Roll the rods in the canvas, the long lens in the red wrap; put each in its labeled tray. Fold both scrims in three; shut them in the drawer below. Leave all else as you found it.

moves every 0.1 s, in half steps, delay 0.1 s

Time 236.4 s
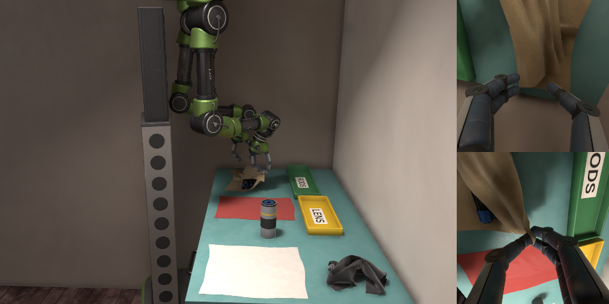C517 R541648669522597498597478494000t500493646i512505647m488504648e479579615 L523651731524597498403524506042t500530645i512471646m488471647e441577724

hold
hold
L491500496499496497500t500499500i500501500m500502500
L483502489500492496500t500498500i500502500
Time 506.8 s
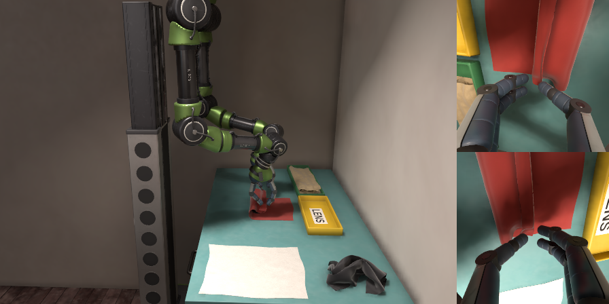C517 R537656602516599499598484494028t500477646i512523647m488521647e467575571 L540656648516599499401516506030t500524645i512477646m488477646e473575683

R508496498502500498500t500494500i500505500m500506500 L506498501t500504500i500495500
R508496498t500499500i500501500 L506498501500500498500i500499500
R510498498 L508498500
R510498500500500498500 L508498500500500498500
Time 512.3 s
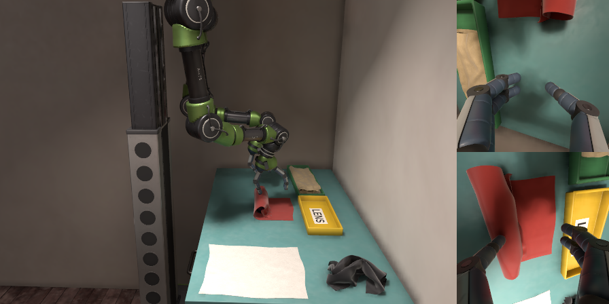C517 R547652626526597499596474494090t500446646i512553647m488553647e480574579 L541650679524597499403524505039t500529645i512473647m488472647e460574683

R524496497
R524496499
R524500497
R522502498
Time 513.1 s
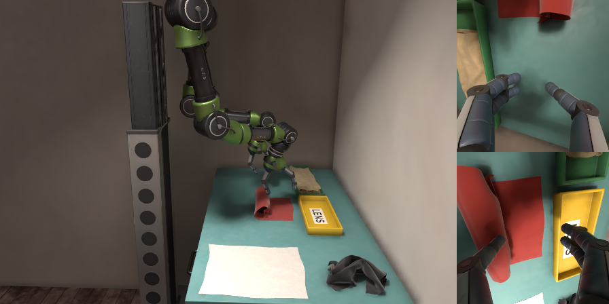C517 R556652625526597499596474494090t500446646i512553647m488553647e487573582 L541650679524597499403524505039t500529645i512473647m488472647e460574683

R522500498
R516498499
R512496500
hold
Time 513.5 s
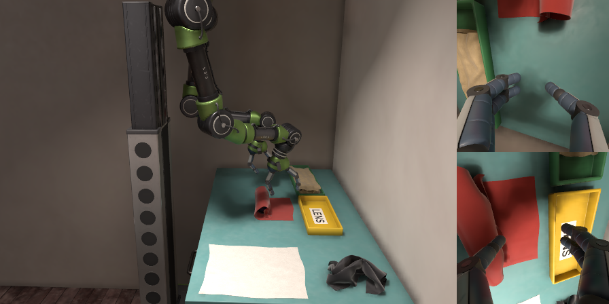C517 R559652625526597499596474494090t500446646i512553647m488553647e489572583 L541650679524597499403524505039t500529645i512473647m488472647e460574683

hold
hold
R498494498
R496490499
R487484498
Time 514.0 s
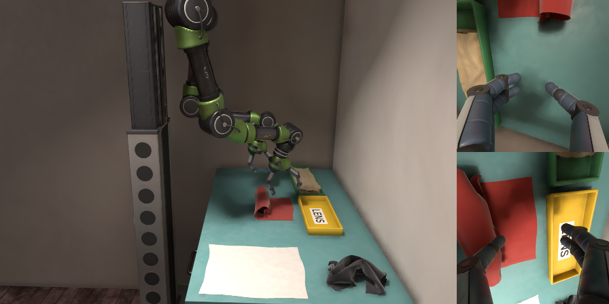C517 R560652625526597499596474494090t500446646i512553647m488553647e489572583 L541650679524597499403524505039t500529645i512473647m488472647e460574683

R478484500
R461484500
R445488501
R437494501
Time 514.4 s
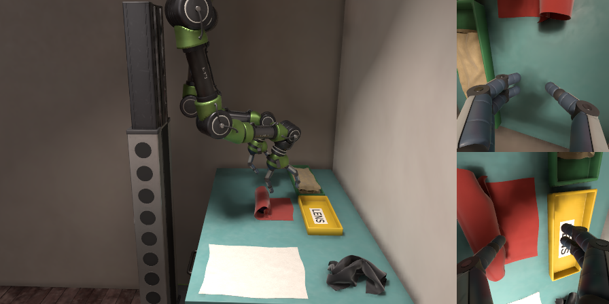C517 R556649625526597498596474494090t500446646i512553647m488553647e485573581 L541650679524597499403524505039t500529645i512473647m488472647e460574683

R437498502
R443504501
R447508502
R455512501
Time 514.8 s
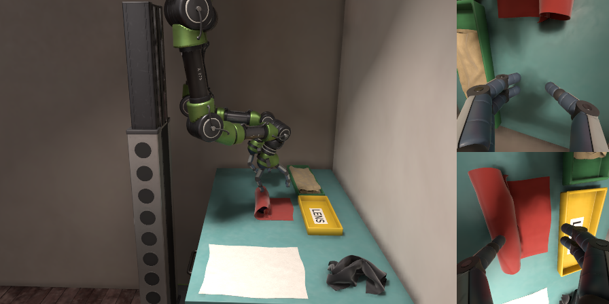C517 R546649626526597498596474494090t500446646i512553647m488553647e477575577 L541650679524597499403524505039t500529645i512473647m488472647e460574683

R466512503
R478514500
R490516500
R498516500
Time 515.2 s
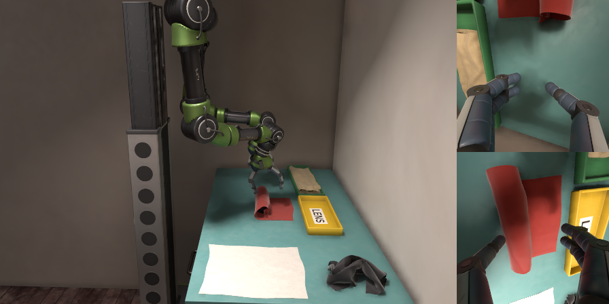C517 R541652626526597498596474494090t500446646i512553647m488553647e475575576 L541650679524597499403524505039t500529645i512473647m488472647e460574683

R502512500
hold
hold
hold
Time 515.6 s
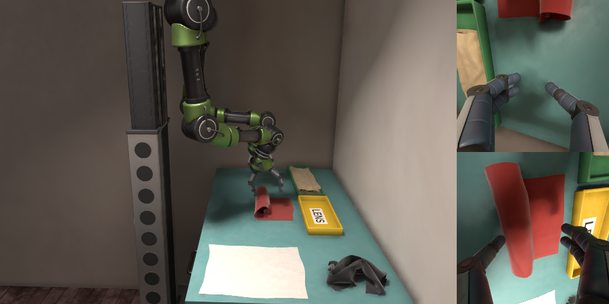C517 R541654626526597499596474494090t500446646i512553647m488553647e476575576 L541650679524597499403524505039t500529645i512473647m488472647e460574683

hold
hold
hold
R500498498
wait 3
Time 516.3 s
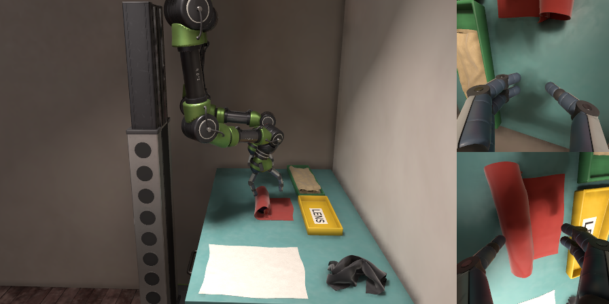C517 R541653626526597499596474494090t500446646i512553647m488553647e476575576 L541650679524597499403524505039t500529645i512473647m488472647e460574683

hold
R498500500
R502502502
R508500500
R512496500
R516492499
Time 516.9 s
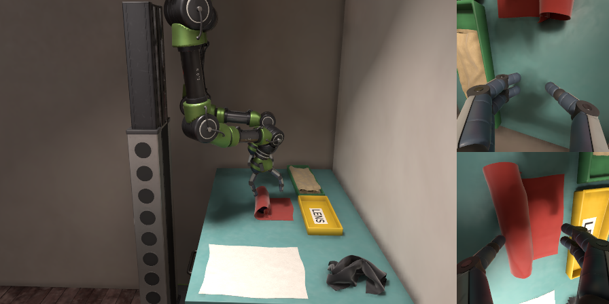C517 R542654626526597499596474494090t500446646i512553647m488553647e477575577 L541650679524597499403524505039t500529645i512473647m488472647e460574683

R516494499
R518496498
R518496498
R518496498
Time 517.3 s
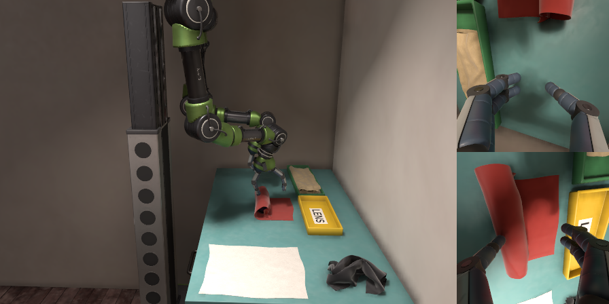C517 R545653626526597499596474494090t500446646i512553647m488553647e479574578 L541650679524597499403524505039t500529645i512473647m488472647e460574683

R518496498
R518496498
R518496498
R518496498
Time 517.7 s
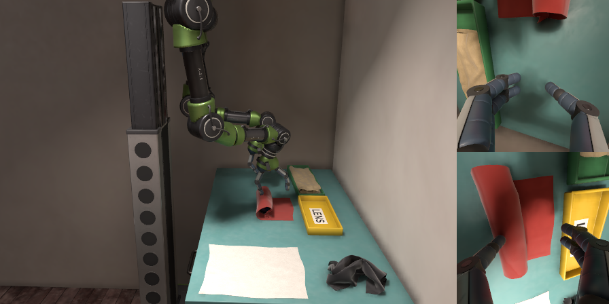C517 R549652626526597499596474494090t500446646i512553647m488553647e481574579 L541650679524597499403524505039t500529645i512473647m488472647e460574683

R518496498
R516498499
R516498499
R518498498
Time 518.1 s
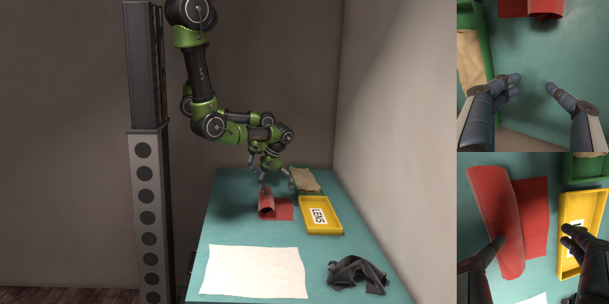C517 R552652626526597499596474494090t500446645i512553647m488553647e483574581 L541650679524597499403524505039t500529645i512473647m488472647e460574683

R518498498
R518496498
R518498496
R514498497
